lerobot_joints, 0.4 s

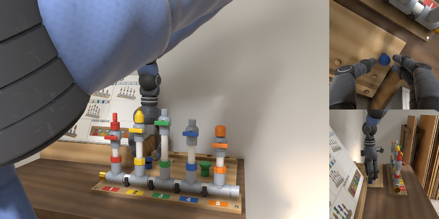R joints 119 14 -121 108 -58 22 54, 692 33 886, -3 2 -100, -62 79 3, 42, tips 0 -33 177, 15 31 178, -15 32 178. Torso joints 569. Camera -35 -471 1168, 85 51 -14, 51 -86 -1
{"j1.pos": 119.5, "j2.pos": 14.4, "j3.pos": -120.9, "j4.pos": 108.0, "j5.pos": -58.5, "j6.pos": 21.5, "j7.pos": 53.7, "grip.pos": 28, "thumb_x.pos": 0.0, "thumb_y.pos": -33.2, "thumb_z.pos": 176.8, "index_x.pos": 15.2, "index_y.pos": 31.2, "index_z.pos": 178.3, "middle_x.pos": -15.2, "middle_y.pos": 31.9, "middle_z.pos": 177.9, "t1.pos": 568.5}

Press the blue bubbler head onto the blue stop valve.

{"j1.pos": 117.5, "j2.pos": 13.9, "j3.pos": -122.3, "j4.pos": 108.1, "j5.pos": -57.1, "j6.pos": 19.1, "j7.pos": 53.9, "grip.pos": 18, "thumb_x.pos": 0.0, "thumb_y.pos": -26.2, "thumb_z.pos": 176.8, "index_x.pos": 15.2, "index_y.pos": 22.2, "index_z.pos": 178.3, "middle_x.pos": -15.2, "middle_y.pos": 24.4, "middle_z.pos": 177.9, "t1.pos": 569.6}
